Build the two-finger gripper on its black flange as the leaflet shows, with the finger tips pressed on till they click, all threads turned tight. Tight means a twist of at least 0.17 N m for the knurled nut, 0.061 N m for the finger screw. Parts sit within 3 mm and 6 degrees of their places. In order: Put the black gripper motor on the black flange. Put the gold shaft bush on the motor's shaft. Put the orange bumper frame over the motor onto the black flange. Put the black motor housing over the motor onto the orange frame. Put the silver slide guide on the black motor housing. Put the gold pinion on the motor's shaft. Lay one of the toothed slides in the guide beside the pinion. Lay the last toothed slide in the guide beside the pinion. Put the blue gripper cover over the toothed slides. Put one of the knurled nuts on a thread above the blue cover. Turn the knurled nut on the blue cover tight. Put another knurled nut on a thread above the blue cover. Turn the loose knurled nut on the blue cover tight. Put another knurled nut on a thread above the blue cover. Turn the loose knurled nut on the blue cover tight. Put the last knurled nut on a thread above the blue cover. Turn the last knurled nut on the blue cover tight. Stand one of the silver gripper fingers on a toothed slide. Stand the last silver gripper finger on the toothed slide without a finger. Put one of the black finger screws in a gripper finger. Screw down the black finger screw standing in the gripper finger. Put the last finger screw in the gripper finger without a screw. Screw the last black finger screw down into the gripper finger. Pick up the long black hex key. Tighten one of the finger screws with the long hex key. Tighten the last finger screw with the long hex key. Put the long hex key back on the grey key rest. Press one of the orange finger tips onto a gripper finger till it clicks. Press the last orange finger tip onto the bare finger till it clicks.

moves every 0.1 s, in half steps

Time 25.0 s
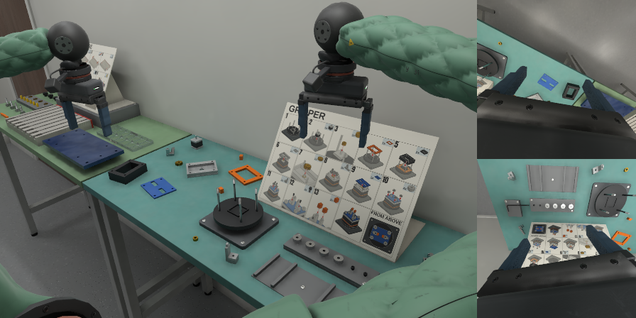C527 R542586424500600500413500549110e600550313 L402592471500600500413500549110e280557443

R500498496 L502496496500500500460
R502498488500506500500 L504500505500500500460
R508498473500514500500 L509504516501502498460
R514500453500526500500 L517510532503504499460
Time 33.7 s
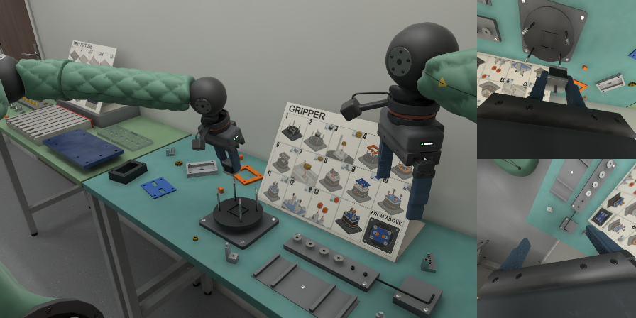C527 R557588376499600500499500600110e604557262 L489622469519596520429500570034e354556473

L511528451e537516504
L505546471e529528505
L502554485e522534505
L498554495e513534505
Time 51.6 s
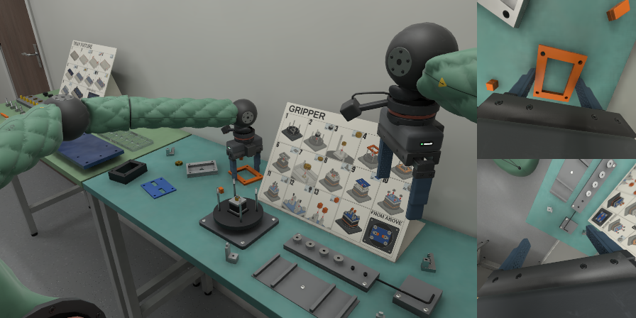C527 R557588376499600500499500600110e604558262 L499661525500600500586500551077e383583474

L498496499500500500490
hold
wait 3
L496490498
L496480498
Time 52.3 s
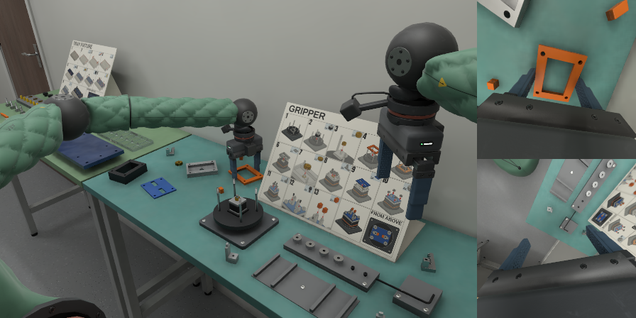C527 R557588376499600500499500600110e604558262 L499660525500600500586500550077e384582474

L498470499
L496462498
L495452488500498500500e510480499
L493444476
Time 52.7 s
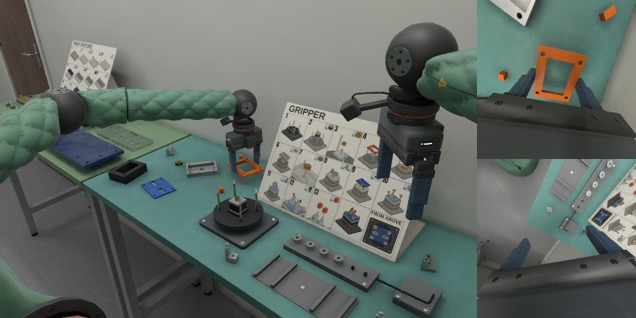C527 R557588376499600500499500600110e604557261 L498651523500600500586500551077e382578474

L490442460500496500500
L486444442500492500500
L487442424500490500500
L483444411500490500500e477474501
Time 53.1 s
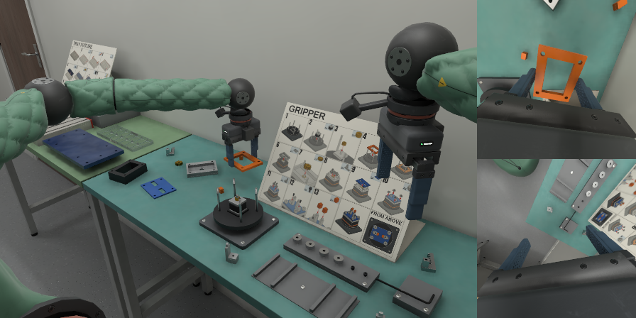C527 R557588376499600500499500600110e604557261 L496640509500600501583500556077e375572475

L483446399498488499500e481474501
L484442393498486499500e482472499
L486442389497488501500e489476499
L486444392497488501500e496476498
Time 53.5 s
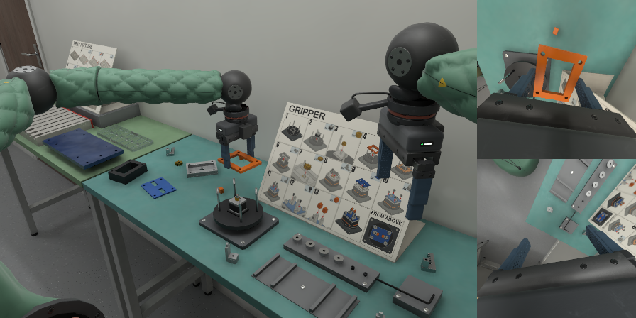C527 R557588376499600500499500600110e604558261 L494628487500600501577499563077e368564475

L487446395499488502500e499474497
L488450397499488502500e504480497
L490466410498488499500e505488498
L492484427498490499500
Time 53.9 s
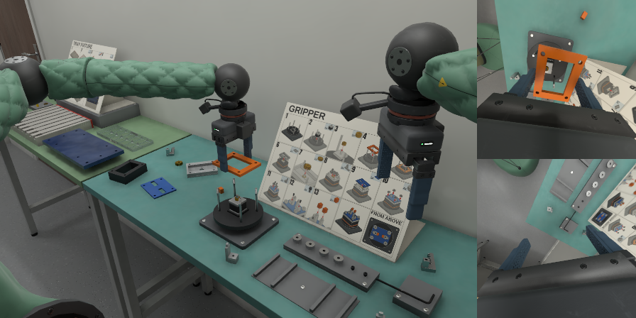C527 R557588376499600500499500600110e604558262 L492620467500600501571499570077e365558474

L493508446
L495524463499496502500
L495536481
L497536494
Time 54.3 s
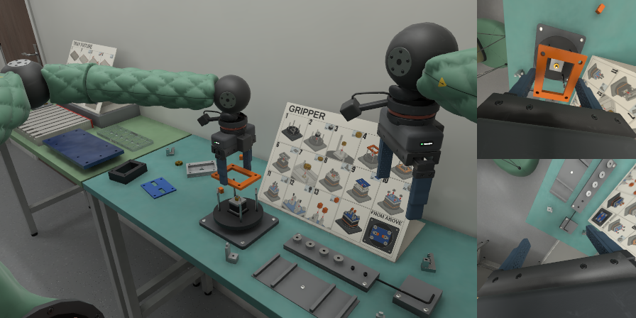C527 R557588376499600500499500600110e604557262 L491624460499600500569500572077e366560474

L496532498
L498522499
hold
hold
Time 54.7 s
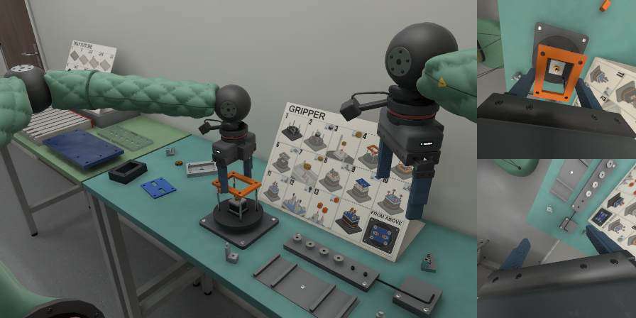C527 R557588376499600500499500600110e604558262 L492630460499600500569500572077e366564475

L496496498
hold
hold
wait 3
L497502501e509504500
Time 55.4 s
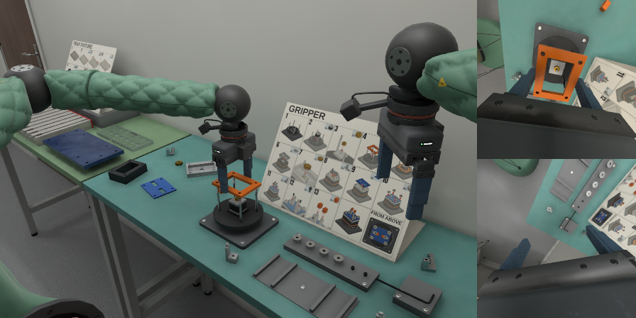C527 R557588376499600500499500600110e604558262 L491630460499600500569500572077e366564475

L497508501499500497500e509508500
L498508499e509508500
L496506498e509508500
L496504498e513510501
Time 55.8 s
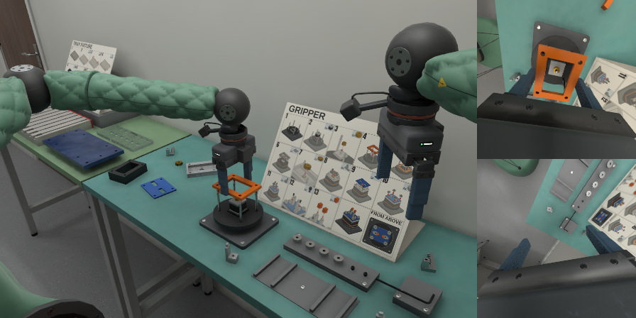C527 R557588376499600500499500600110e604558262 L491632460500600500569500572077e366564475

L497502501
L497500501
hold
hold
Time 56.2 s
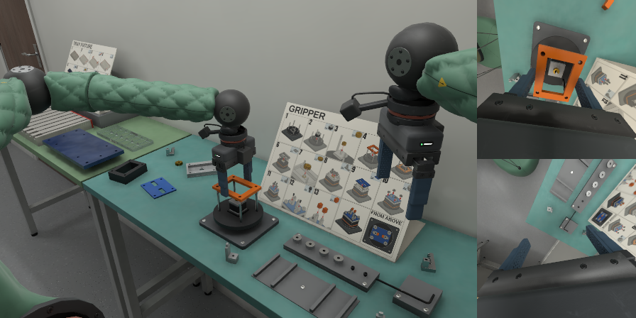C527 R557588376499600500499500600110e604557262 L491633460500600500569500572077e366564475

hold
L496508498
L496522498
L498528499
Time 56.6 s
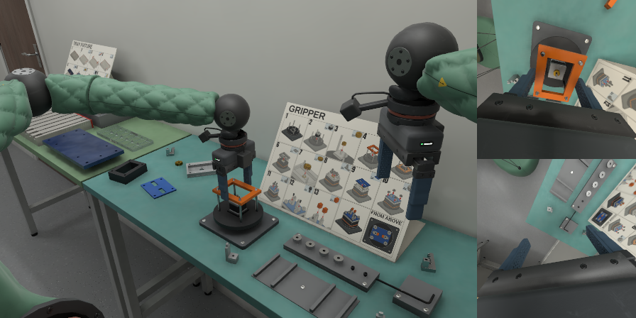C527 R557588376499600500499500600110e604557262 L491636460500600500569500572077e366566475

L498528499
L498530499
L496530498
L496528498
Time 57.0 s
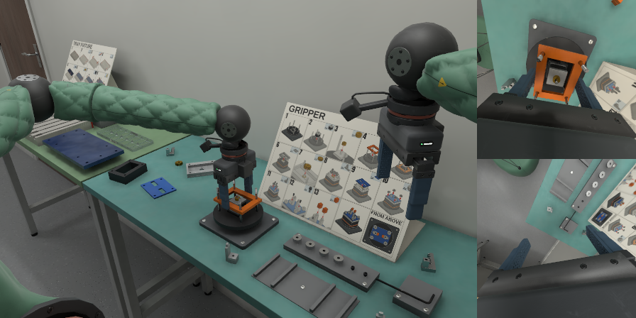C527 R557588376499600500499500600110e604557262 L491643460500600500569500572077e366570475

L496528498
L498528499e516516500
L497522501
L497514501
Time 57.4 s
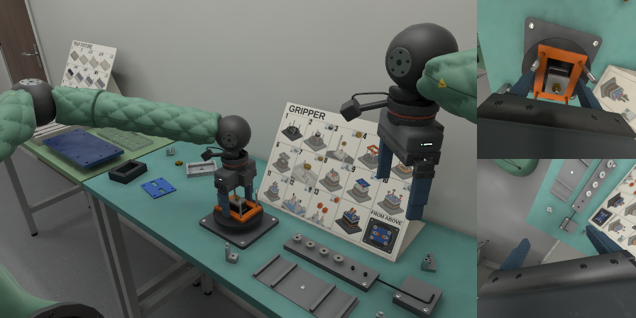C527 R557588376499600500499500600110e604558262 L491649460500600500569500572077e367572475

L496508498
L496504498
hold
hold
L498500499500500500511
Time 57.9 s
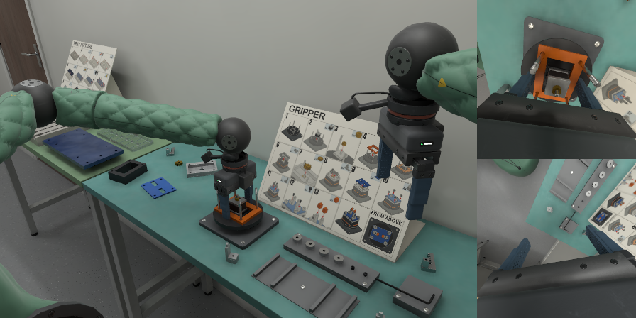C527 R557588376499600500499500600110e604558262 L491650460500600500569500572077e367573475

hold
hold
hold
L497494501
L497486501
